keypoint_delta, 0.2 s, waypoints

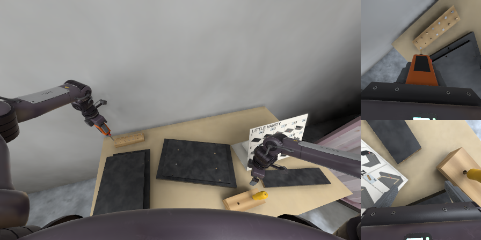R 407 705 202, 16 98 -8, -44 0 -90, 110. L -464 592 423, -1 100 -3, 87 0 -49, 42. Base. Head 0 50. Camera 1571, 0 77 64, 100 0 0

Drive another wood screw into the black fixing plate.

R500500500 L500500501491500503509500493 B501501500 E499501
